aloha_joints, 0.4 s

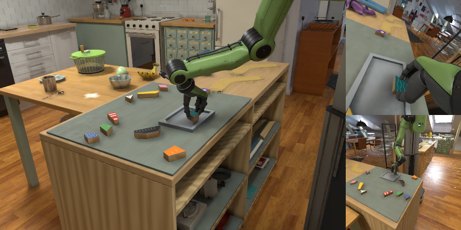R joints 1 22 78 -111 153, 296 -410 58, 4 -12 -99, -93 -37 1, 31, tips 15 23 124, 24 70 125, 6 68 125, -10 43 55. Torso joints 914. Base. Camera 645 591 516, -24 -88 -40, -96 27 -3
[0.023, 0.393, 1.360, -1.937, 2.678, 0.32, 0.015, 0.023, 0.124, 0.024, 0.070, 0.125, 0.006, 0.068, 0.125, -0.010, 0.043, 0.055, 0.914, 0.000, 0.000, 0.000]

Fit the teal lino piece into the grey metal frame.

[0.036, 0.382, 1.290, -1.872, 2.675, 0.17, 0.016, 0.038, 0.121, 0.023, 0.062, 0.123, 0.006, 0.061, 0.122, -0.010, 0.042, 0.056, 0.914, 0.000, 0.000, 0.000]
